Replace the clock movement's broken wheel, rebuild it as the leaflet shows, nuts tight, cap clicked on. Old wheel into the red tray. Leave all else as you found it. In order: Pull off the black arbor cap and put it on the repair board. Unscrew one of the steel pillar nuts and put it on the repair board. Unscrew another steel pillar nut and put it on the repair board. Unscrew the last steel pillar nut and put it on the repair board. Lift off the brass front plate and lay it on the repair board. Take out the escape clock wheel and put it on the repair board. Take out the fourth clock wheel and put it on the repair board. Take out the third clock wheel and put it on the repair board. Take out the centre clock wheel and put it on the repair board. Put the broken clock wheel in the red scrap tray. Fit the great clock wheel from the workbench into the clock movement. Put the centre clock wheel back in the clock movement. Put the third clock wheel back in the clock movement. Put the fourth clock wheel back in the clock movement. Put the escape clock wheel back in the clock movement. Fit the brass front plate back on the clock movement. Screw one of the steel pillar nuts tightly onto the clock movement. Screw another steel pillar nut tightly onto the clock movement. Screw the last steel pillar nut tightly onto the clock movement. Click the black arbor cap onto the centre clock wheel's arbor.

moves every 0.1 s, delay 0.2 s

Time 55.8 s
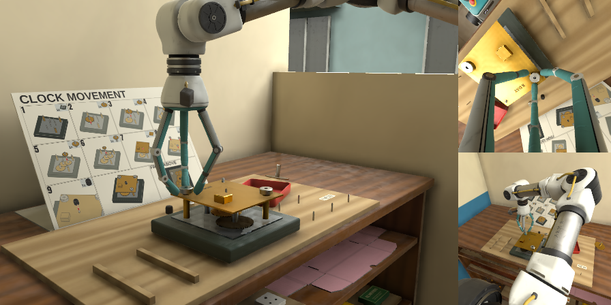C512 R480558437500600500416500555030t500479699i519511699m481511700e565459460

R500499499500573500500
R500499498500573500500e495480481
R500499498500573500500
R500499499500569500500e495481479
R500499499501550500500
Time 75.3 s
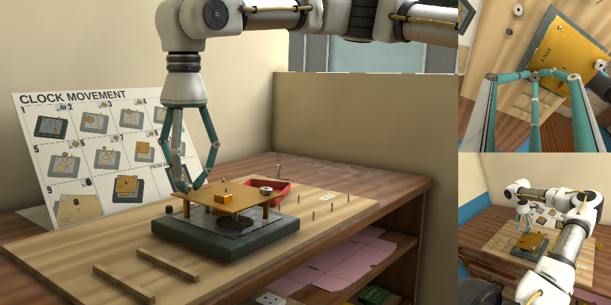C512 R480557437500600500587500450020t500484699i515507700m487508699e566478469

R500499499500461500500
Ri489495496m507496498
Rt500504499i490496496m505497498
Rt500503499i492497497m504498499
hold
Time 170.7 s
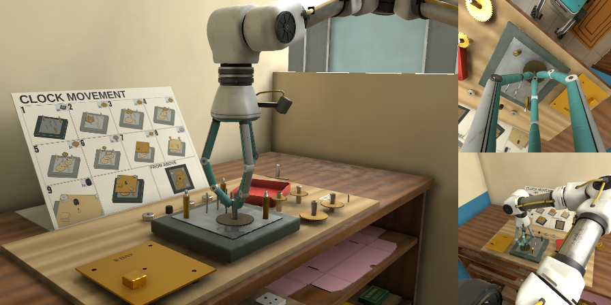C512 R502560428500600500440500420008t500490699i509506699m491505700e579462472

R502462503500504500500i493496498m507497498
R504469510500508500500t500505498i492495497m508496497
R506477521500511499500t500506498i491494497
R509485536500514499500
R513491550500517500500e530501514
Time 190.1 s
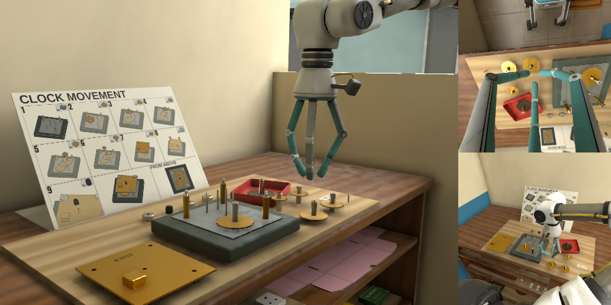C512 R542557454499600500402500482024t500482700i516509699m484509700e625459483

R502533500500510500500e495513505
R501527499e497513505
R500519499500503500500
hold
R500504499
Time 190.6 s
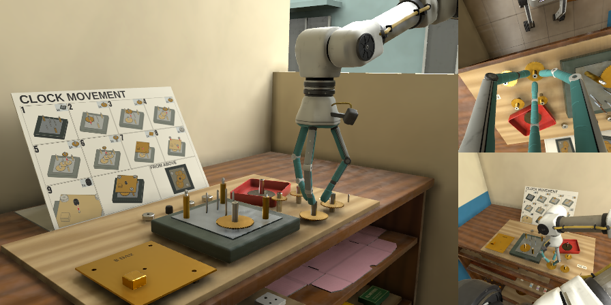C512 R543569455500600500400500494024t500482700i516509699m484509700e623464485

hold
hold
Rt500503500i498499501m503498500
Rt500506500i496498501m505497500
Ri496497500m505497500
Rt500506500i495497500m505497500
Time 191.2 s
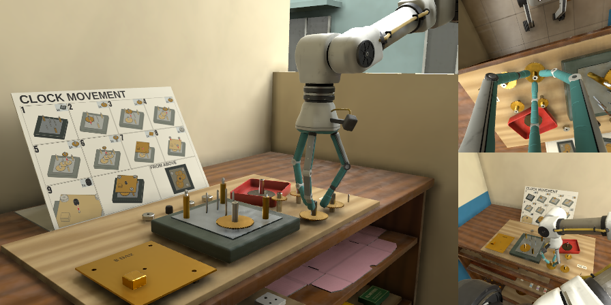C512 R543570455500600500400500495019t500484700i514508700m487508700e623465485

Rt500506500i495497500m505497500
Rt500506500i495497500m505497500
Rt500502499i497498499m502498499
Rt500505497i492495496m508495496
Rt500507497i489494495m510494495
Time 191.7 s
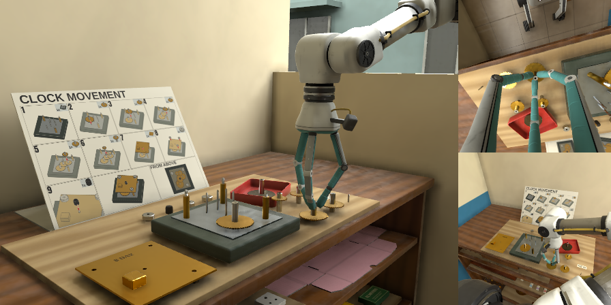C512 R543570455500600500400500494009t500490700i510506701m491505701e623465485

Ri490494496
R500499498
R500498498m510496496
R500497498
R500492499
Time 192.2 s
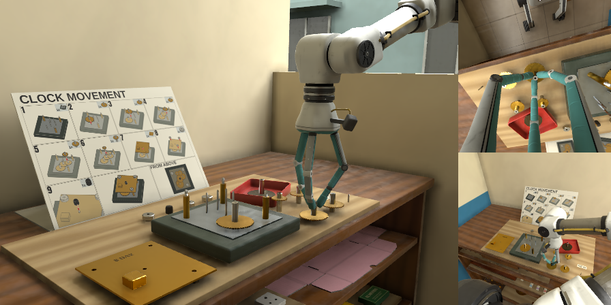C512 R543570455500600500400500494007t500491699i509506700m492504700e623465485

R500485499
R500474499
R500465498
R499459498e509483493
R497459497i491493496m510497497e507481492
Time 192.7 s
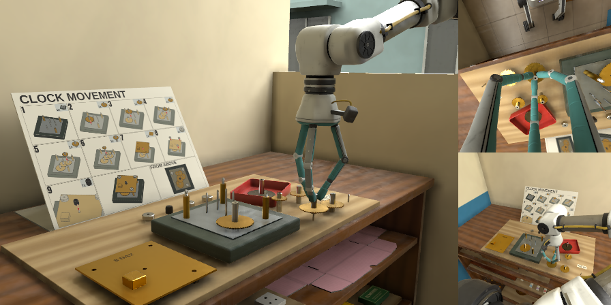C512 R543564455500600500400500495007t500491699i510506700m492504699e625462484

R494462496
R490467494
R485472492
R479476490
R474482488
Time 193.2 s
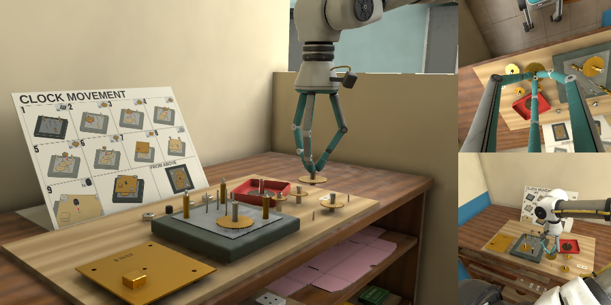C512 R540549454500600500400500495007t500491699i510505700m493505700e625455481

R468486487
R462491484e461490491
R455494482e454491489
R447497478e446493486
R442499476e442497484
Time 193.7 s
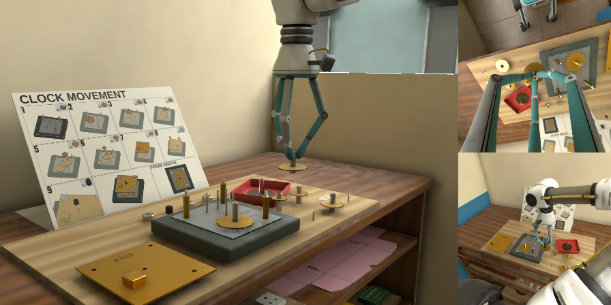C512 R527544449500600500400500494007t500491699i510505700m493505700e611450478

R442500476e443500482
R446501478
R455503481
R465506485
R477509490
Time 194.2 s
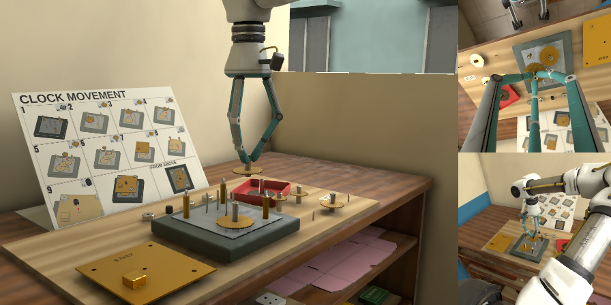C512 R505544440501600500400501495007t500491699i510505700m493505700e588450470

R487509494
R495506497
R499503498i489494496
R500501499501500501500
hold
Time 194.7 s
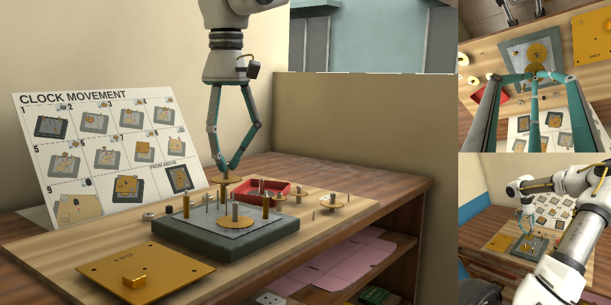C512 R498547438500600500400500494007t500491699i510505700m493505700e582452468

R500499499
hold
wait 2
R501501498
R501504499
R501506499
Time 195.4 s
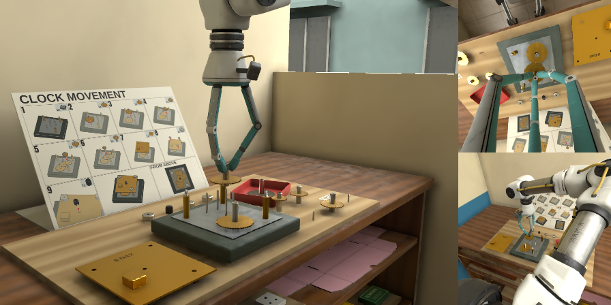C512 R498547438499600500400499494007t500491699i510506700m492505700e582452468

R500507499
R500506499
R500506499
R501506499
R501507499e498502500
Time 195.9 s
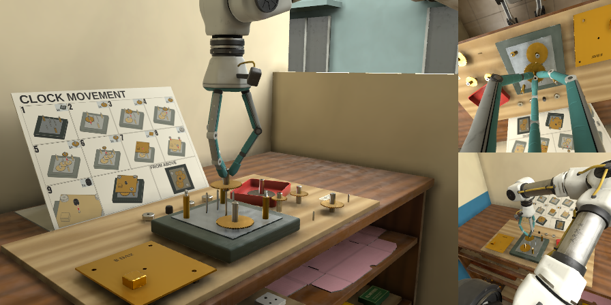C512 R499550438500600500400500495007t500491699i510506700m492505700e582453469

R501507499
R500506498
R500506498
R500507498
R501507499
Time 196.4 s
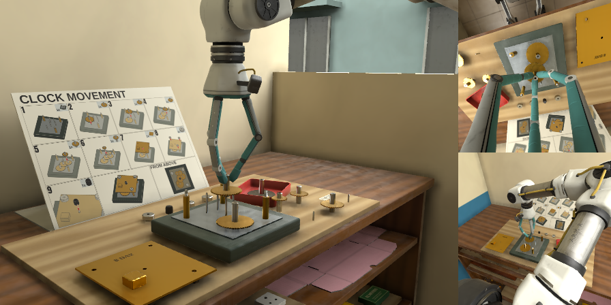C512 R499553438499600500400500495007t500491699i510506700m492505700e581454469

R501507499
R500506499
R500506499
R500506498
R500507498
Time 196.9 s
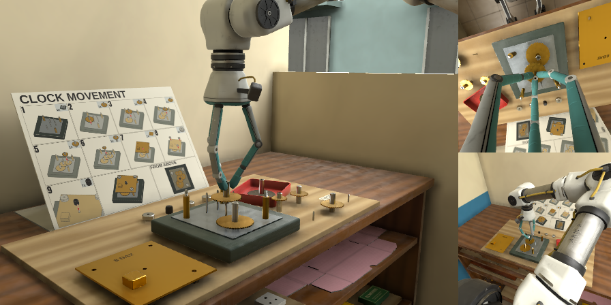C512 R499556438499600500400500494007t500491699i510506700m492505700e581455469

R500507498
R500507499
R500507499
R500506499
R500506499
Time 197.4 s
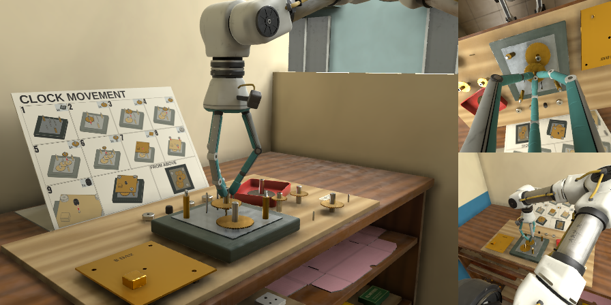C512 R499559438500600500400500494007t500491699i510506700m492505700e580457470

R500506499
R501506499
R501506498
hold
R500502498
